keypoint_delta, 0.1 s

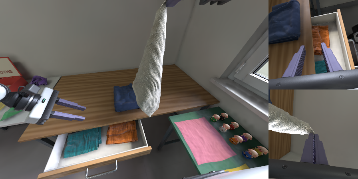R 102 -20 342, -20 38 91, -8 -93 37, 2. L -252 375 244, 59 77 24, 24 11 -96, 44. Base. Head -12 42. Camera 1369, 0 67 74, 100 0 0

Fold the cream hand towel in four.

R500500500500495502500504498 L500500500 B500500500 E501500
